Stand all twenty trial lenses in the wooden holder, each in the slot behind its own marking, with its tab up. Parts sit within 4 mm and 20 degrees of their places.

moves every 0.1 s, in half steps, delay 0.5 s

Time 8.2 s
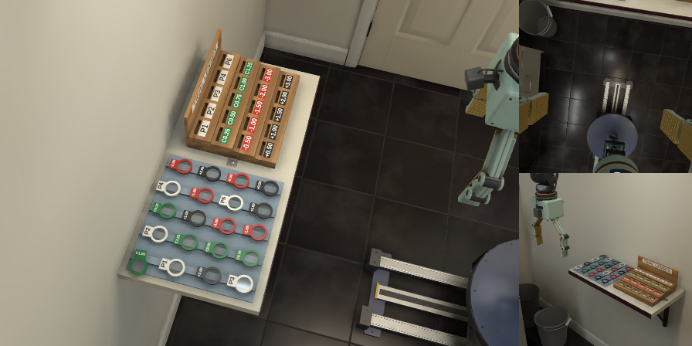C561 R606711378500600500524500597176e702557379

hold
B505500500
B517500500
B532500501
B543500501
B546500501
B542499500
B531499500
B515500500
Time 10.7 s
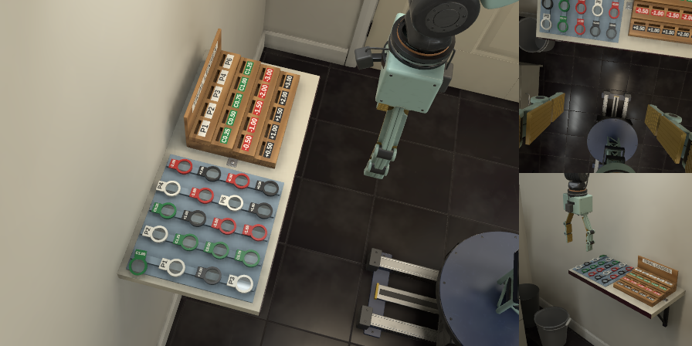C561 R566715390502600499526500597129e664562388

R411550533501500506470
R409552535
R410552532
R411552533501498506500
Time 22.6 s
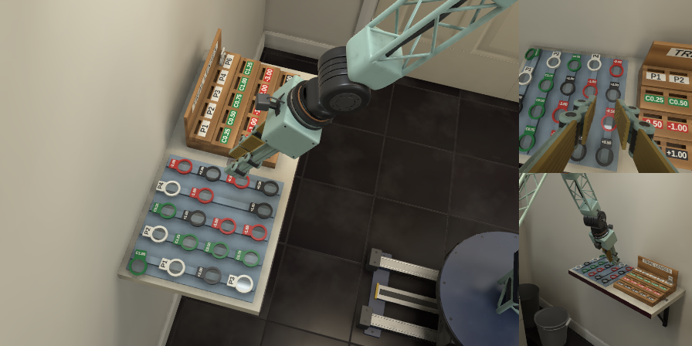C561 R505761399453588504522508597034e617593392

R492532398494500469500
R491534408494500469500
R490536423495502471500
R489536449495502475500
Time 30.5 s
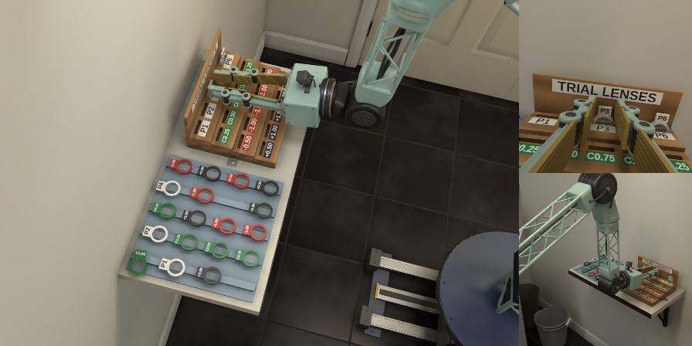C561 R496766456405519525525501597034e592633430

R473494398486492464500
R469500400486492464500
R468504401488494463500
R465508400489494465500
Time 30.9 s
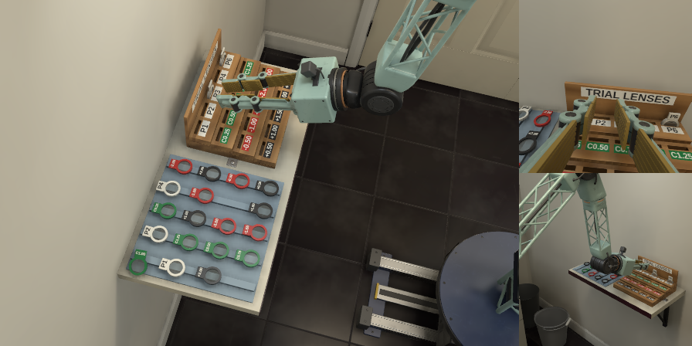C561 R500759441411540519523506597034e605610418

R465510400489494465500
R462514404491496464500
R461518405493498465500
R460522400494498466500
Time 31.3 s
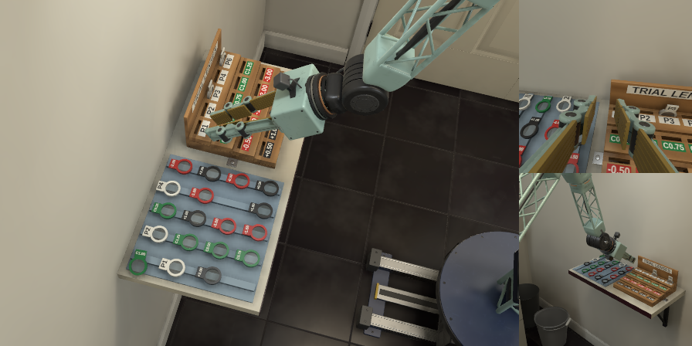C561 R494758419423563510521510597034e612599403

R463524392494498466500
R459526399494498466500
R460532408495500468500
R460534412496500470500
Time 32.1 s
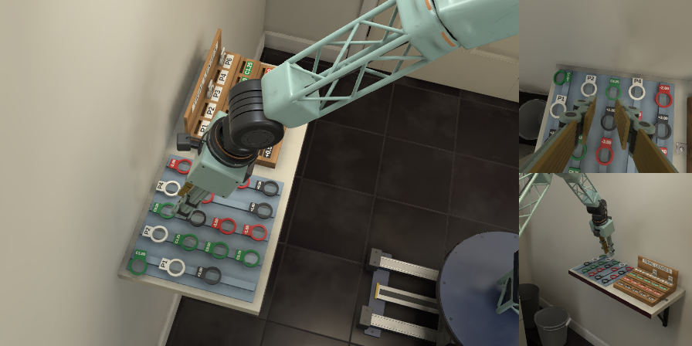C561 R477764376466594500523508597034e599612380

R483534480498504485500
R492522493499502491500
hold
hold
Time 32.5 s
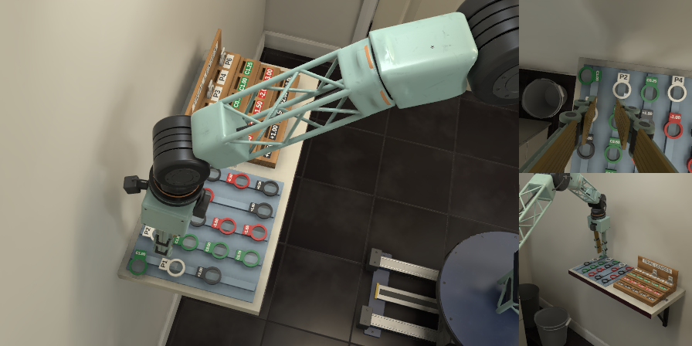C561 R470770359488599500526503597034e585636371

R499500503
hold
R500512500
R501522502
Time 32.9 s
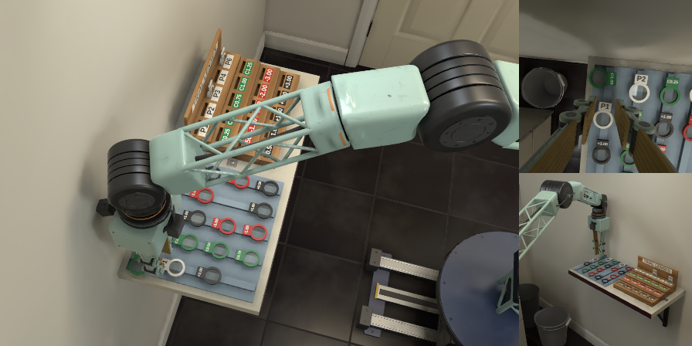C561 R466776353501600500529499596034e577656367

R499526503
R498522501499500498500
R500514500
R500512500
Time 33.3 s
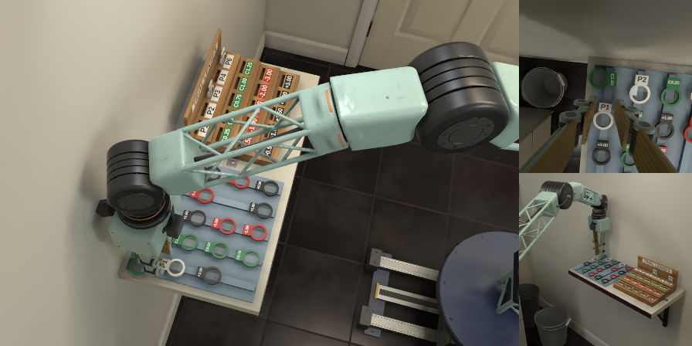C561 R466777353501600500528500596034e577656367

hold
hold
hold
R500500500500500500479
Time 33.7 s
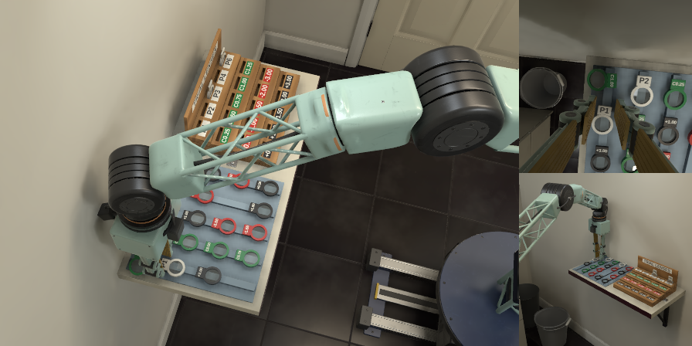C561 R466781353502600500528500596034e576659367

hold
hold
hold
hold
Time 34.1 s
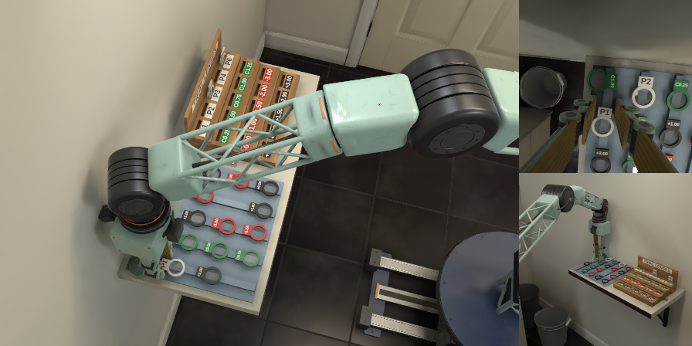C561 R466783353502600500528500596034e575660367

hold
hold
hold
R503484505499500510500
R508468514498498520500
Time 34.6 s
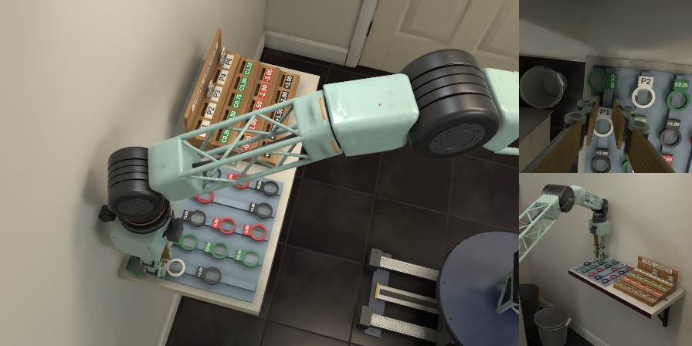C561 R466783353502600500528500596023e575660367

R513456527495496526500
R515460538496498528500
R519462549497498530500
R524460558499500533500
R527464566501500537500
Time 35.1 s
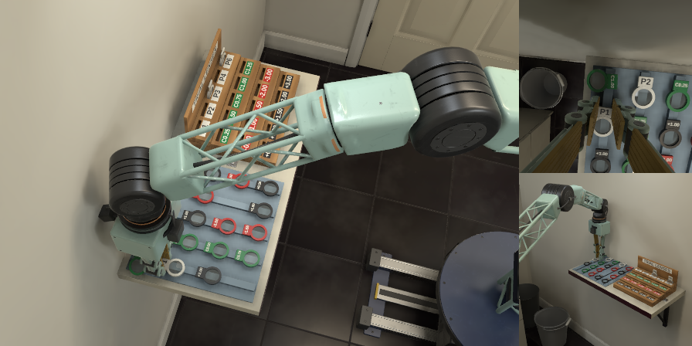C561 R466782354500600499528501596022e576656368

R525470571502500536500
R522476570504502535500
R522478570506504534500
R524478569507504535500
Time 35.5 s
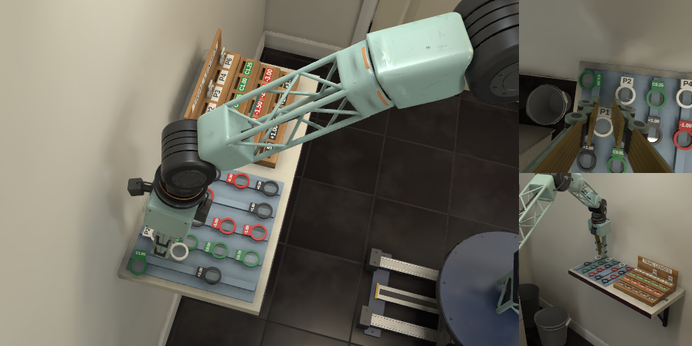C561 R469774361478597496525510596022e588630374

R523482572508502534500
R521486580511502535500
R518488578511504535500
R517490573513506534500
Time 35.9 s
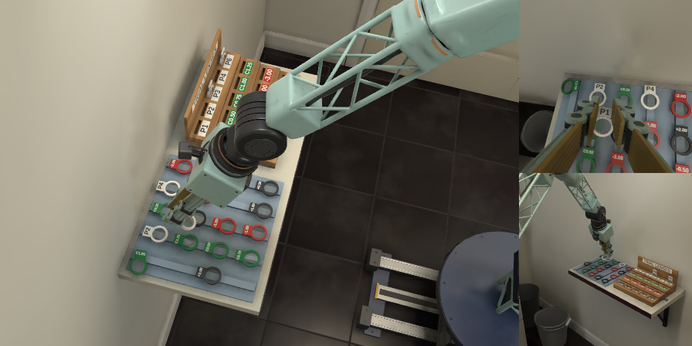C561 R475767377451587497522516596022e600611382

R518492575513508534500
R516494574514508536500
R514496575517508537500
R509500576518508536500
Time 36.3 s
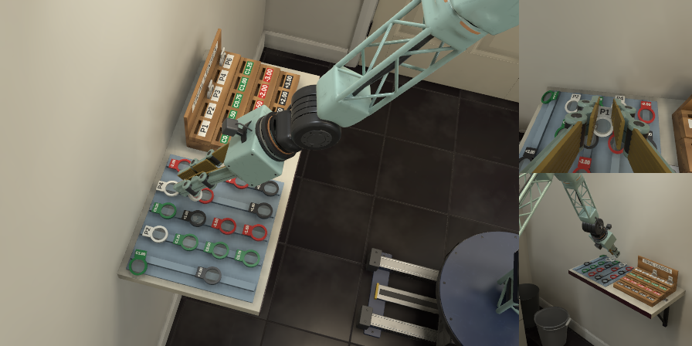C561 R480763392430571502519516597022e605605389

R509502576518510536500
R506506573519510537500
R501510564519510537500
R494516550516508535500
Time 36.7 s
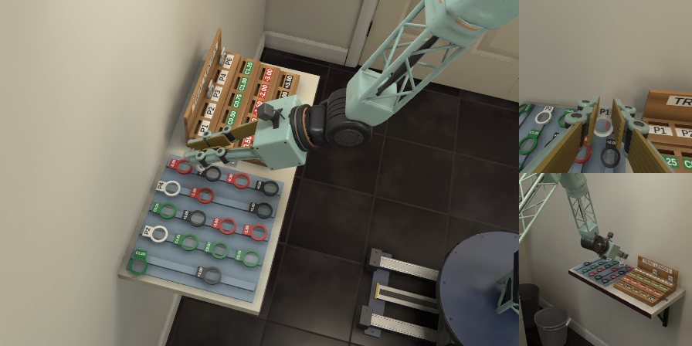C561 R484760408414551510519513597022e603609396

R490518534514506529500
R489516518509504520500
hold
hold
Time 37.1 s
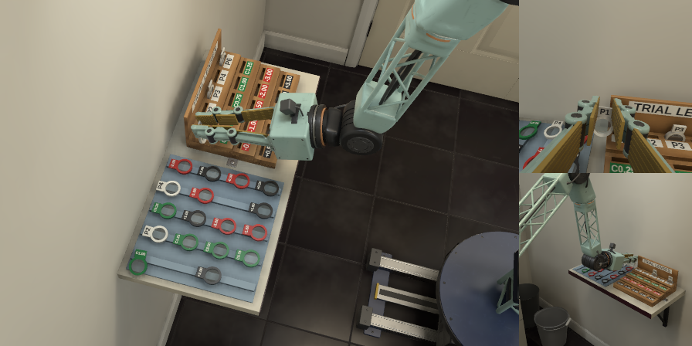C561 R487760424406527519522505598022e594622404

hold
R498502501
hold
R498502501
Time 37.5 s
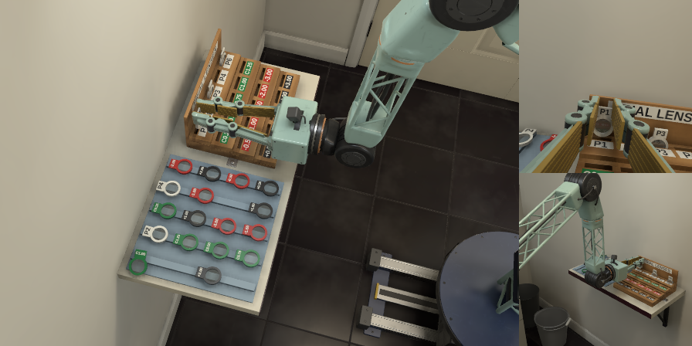C561 R486763432403506524524500597022e584640409

R497508499
R496514500
R497518502501500497500
R498518501500500496500
R502520499498500492500
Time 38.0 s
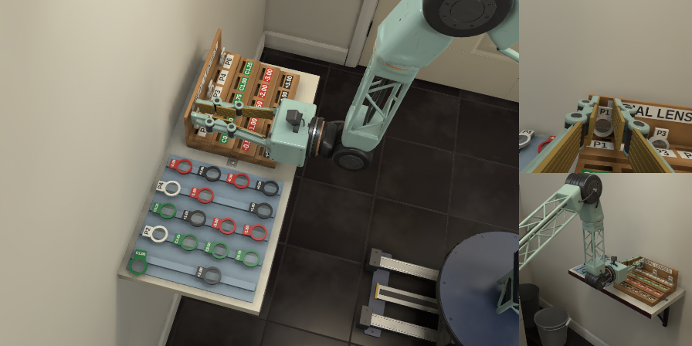C561 R486763432403505525525500597022e583642409

R502520499498500492500
R502514499
hold
R502502499
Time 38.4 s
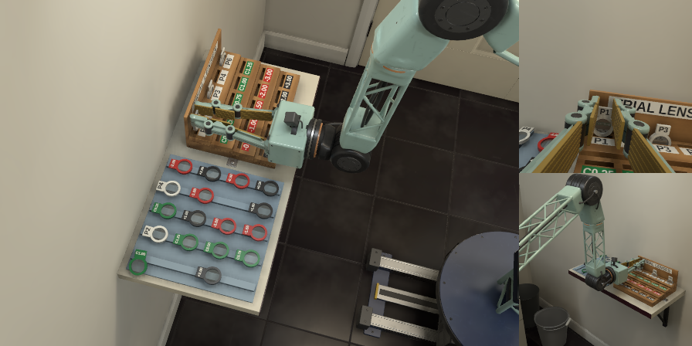C561 R485765433403505525525500597022e582644409

hold
hold
R503502501499500498511
hold
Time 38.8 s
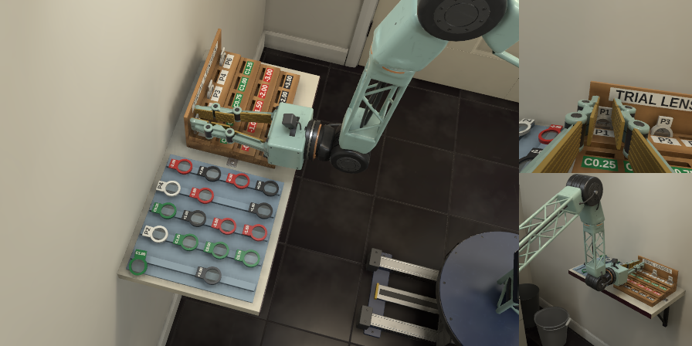C561 R485769433404510525525500597022e582644409

hold
R502500499
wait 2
R506496499498500497500
R516486495495500487500
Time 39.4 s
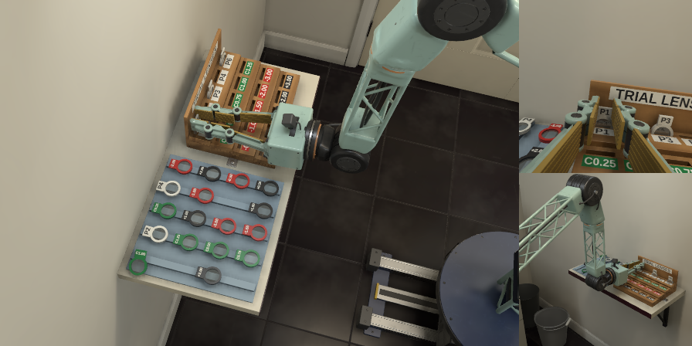C561 R485770433404510525525500597026e582644409

R522472490490498478500
R524462481487496473500
R516460472486496469500
R499464459484494465500
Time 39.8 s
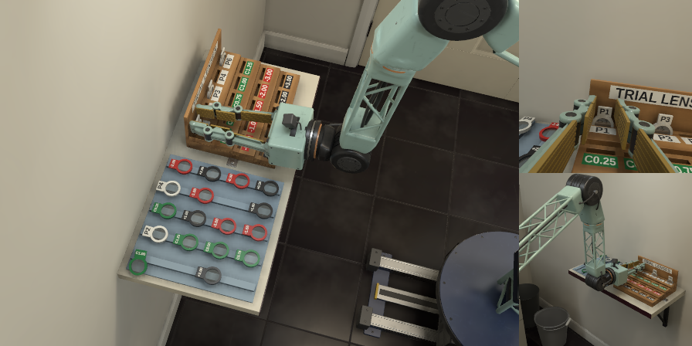C561 R485770432404510525525500597034e582644409

R481474448483492463500
R472486447485492462500
R470494448488492463500
R467504447488492463500
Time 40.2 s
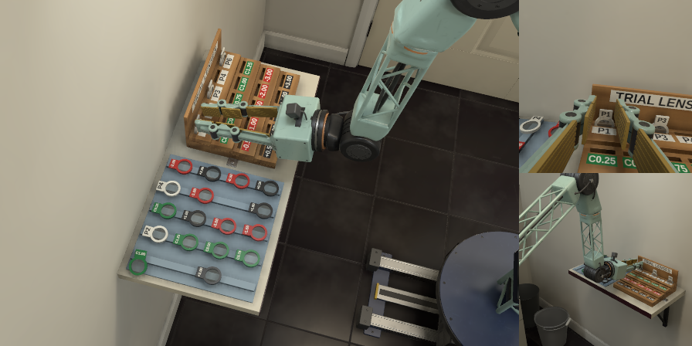C561 R489764430405524523524503597034e590628408

R464512449489492465500
R464518454491494464500
R463524457492496463500
R461528458495496464500
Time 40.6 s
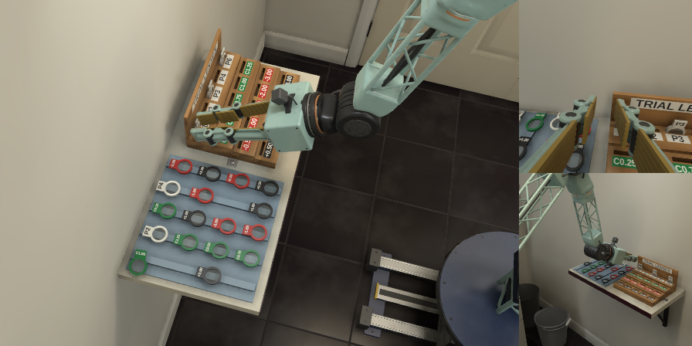C561 R486759420413547515521508597034e603609402

R462536462498496464500
R463540468498498464500
R464542470499500466500
R466542481501502467500
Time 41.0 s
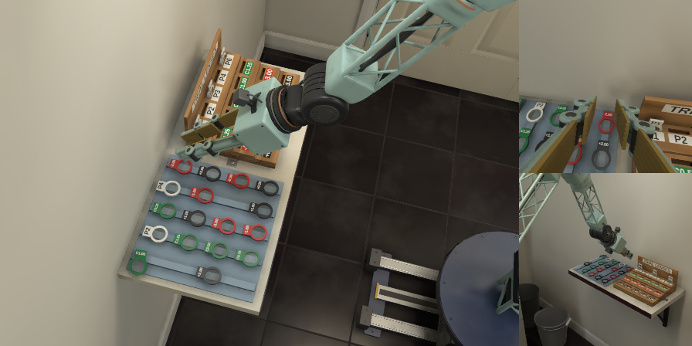C561 R478761409428569507519510598034e606605397

R473538493502502471500
R482528497501502478500
R489518502502502487500
hold
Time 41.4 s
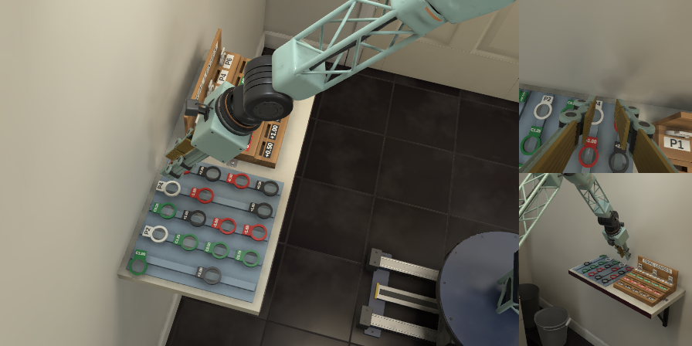C561 R470768402450586504520507598034e598614393

hold
hold
hold
R497512499500500500500
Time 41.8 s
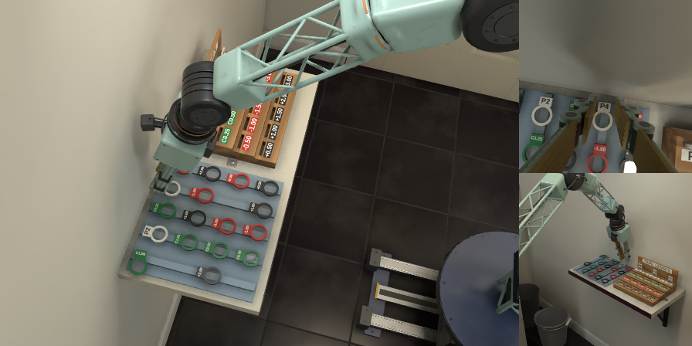C561 R464776399471596505522501597034e587631391

R495522499
R493526500
R494520501
R497512502
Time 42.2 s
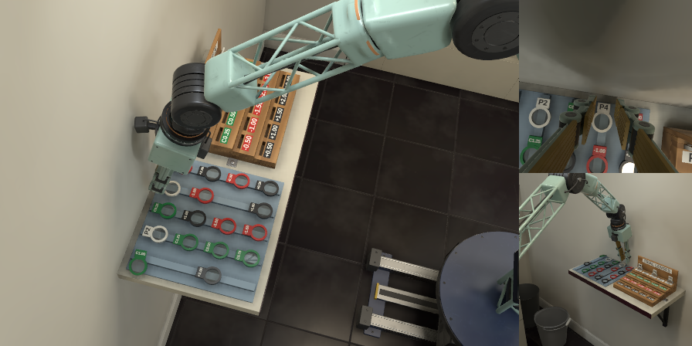C561 R463777399473596506523500597034e586633391

R498510501
hold
hold
hold
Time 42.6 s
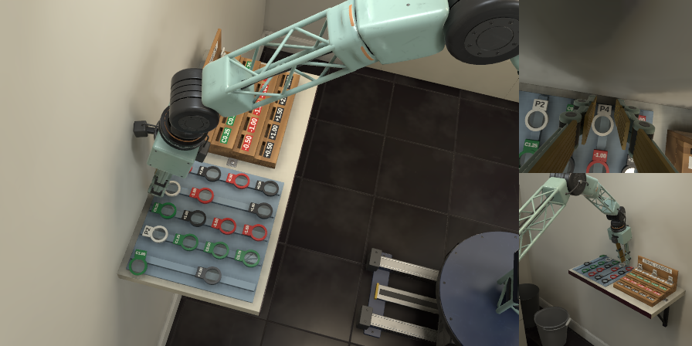C561 R462780399473596506523500597034e584636391

R500500500500500500479
hold
hold
hold
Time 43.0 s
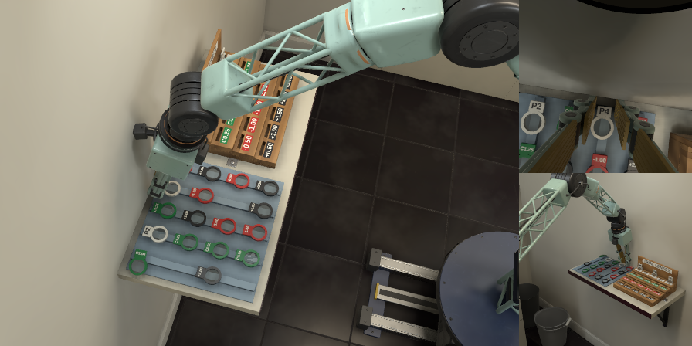C561 R462783399473596506523500597034e584637391

hold
hold
hold
hold
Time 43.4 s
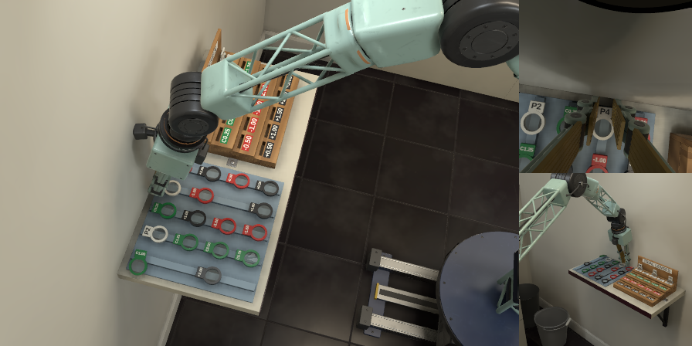C561 R462783399473596506523500597023e584637391

R512478493501500502500
R524456486500500504500
R543432479500500504500
R560430479501500502500
R582446482
R601470483500502496500
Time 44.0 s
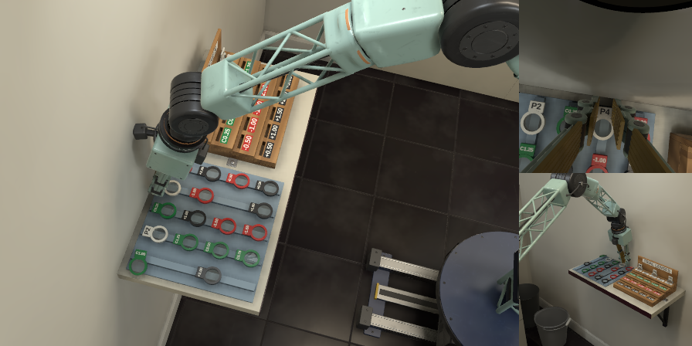C561 R462782399473596506523500597022e584637391

R608504486499502491500
R603528486500502488500
R575554489500502488500
R543568491499502491500
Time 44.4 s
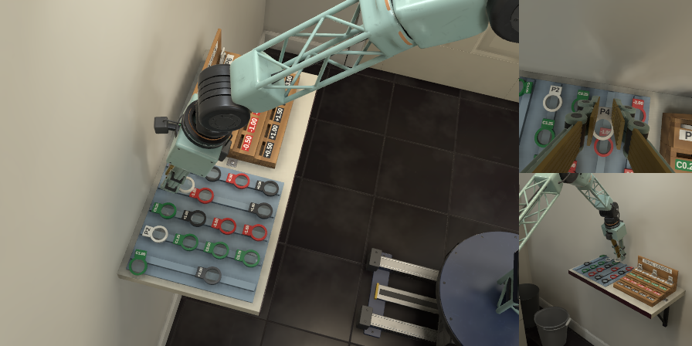C561 R473769395468594507523501597022e593621388

R514566496499502494500
R499546498
R497522499
hold
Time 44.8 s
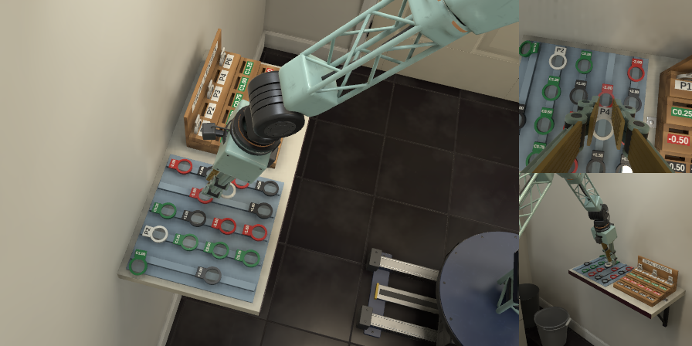C561 R495770391470595507524500597022e604607386

hold
hold
R500502500500500500511
hold
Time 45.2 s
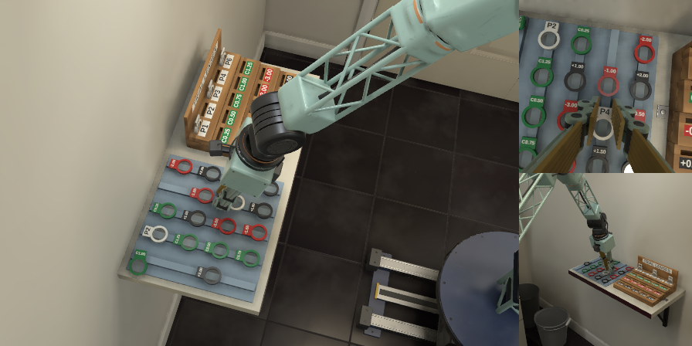C561 R498782391474596507525500597022e599613385

R500500500
hold
R501500502499500498500
R497500502496500486500
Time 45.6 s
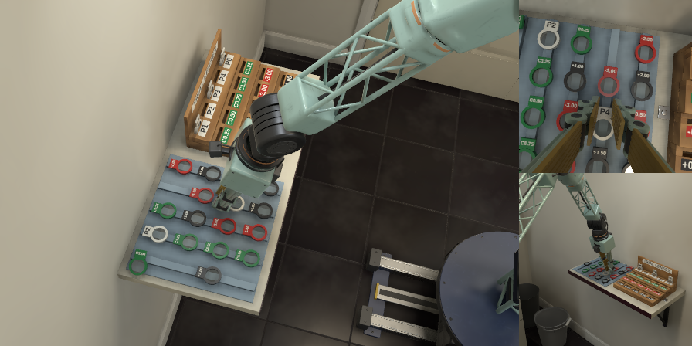C561 R498782391473596507525500597022e599613385

R494500501493502472500
R493502500491500464500
R493504500490500462500
R494502501488500463500
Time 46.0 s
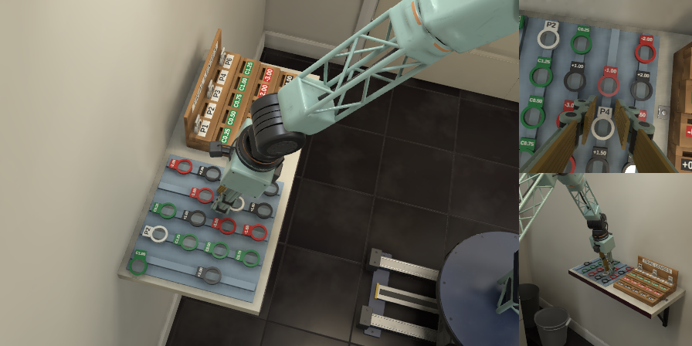C561 R498782391473596507525500597034e599613385

R494504501490500467500
R498502501492500479500
hold
hold
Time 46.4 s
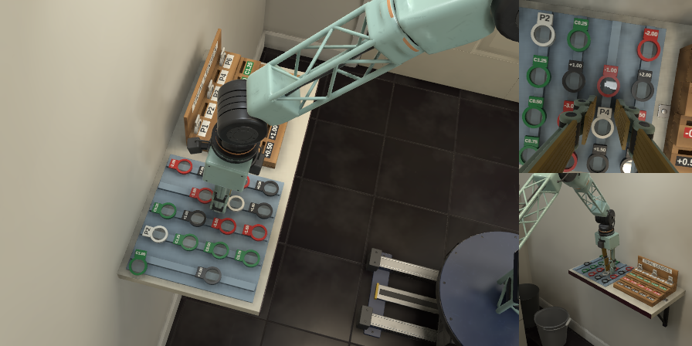C561 R497782391494600502525499597034e594620387

hold
hold
hold
hold
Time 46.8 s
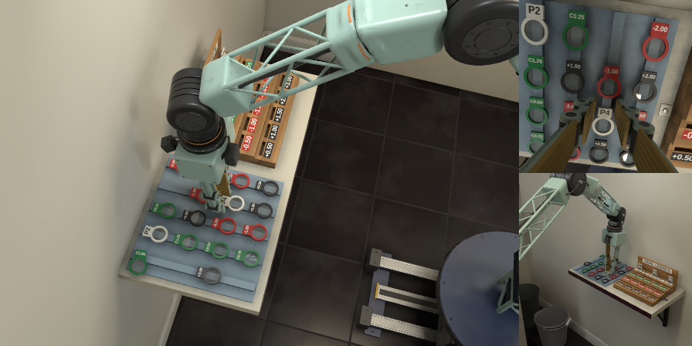C561 R496783391514599496525500597034e585636391

R500500500500498500480
hold
hold
hold
hold
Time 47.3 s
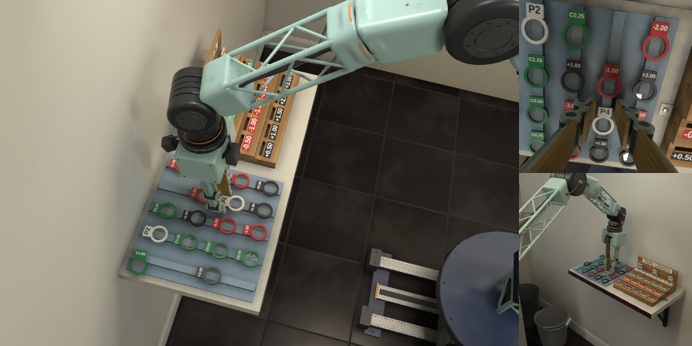C561 R496783391513599496525500597034e584636391

hold
hold
hold
R505484501502498508500
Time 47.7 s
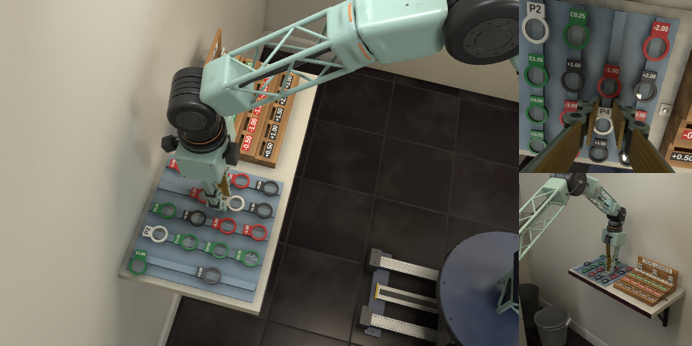C561 R496782391513599496524500597023e584636391

R512464505504496519500
R520444514504496530500
R522438526504498535500
R523438544504500535500
R522442557506500534500
R516452567506500534500
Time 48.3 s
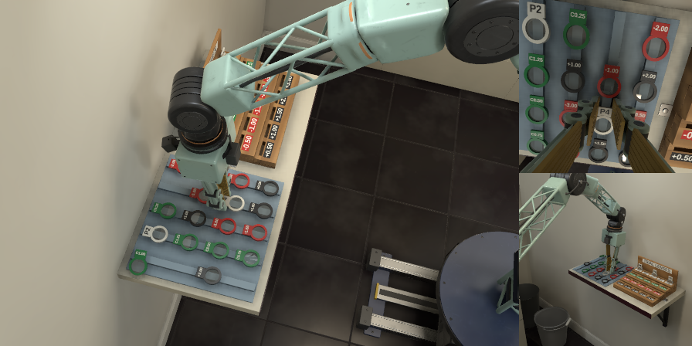C561 R496782391512599497524500597023e586633391

R513460571508502534500
R512468576508502534500
R510474577509502536500
R508480581509502536500
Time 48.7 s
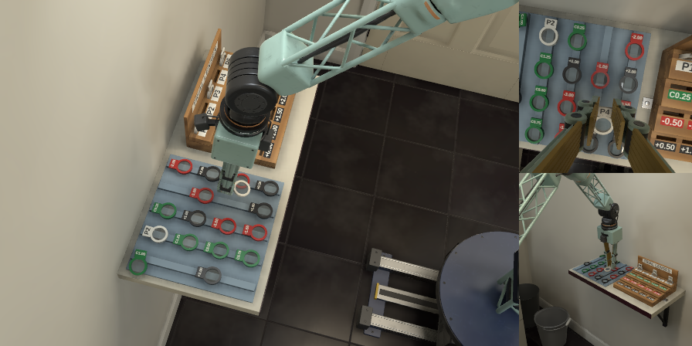C561 R501769397486599500521503598023e602609392

R504484579509504536500
R504486586508502534500
R502490591509504536500
R497496583509504536500
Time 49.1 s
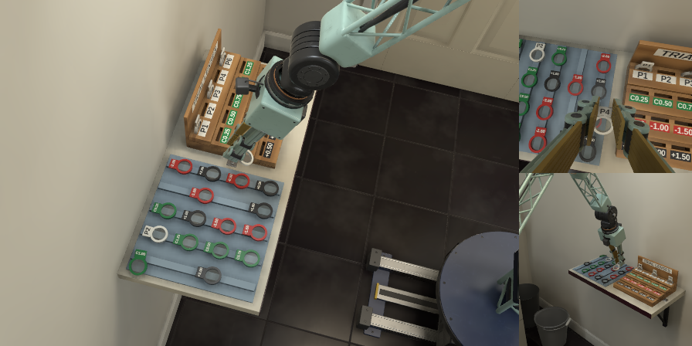C561 R504760412460592504521504598023e616595399

R494500582512506537500
R492504586512506537500
R490508582512506537500
R483512582513506539500
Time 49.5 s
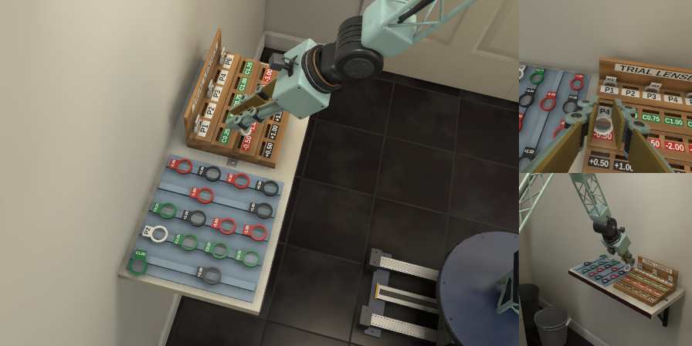C561 R505756430437577511521504598023e621591408

R478516578513504539500
R473524569513504541500
R470528557513502541500
R471528538511502535500
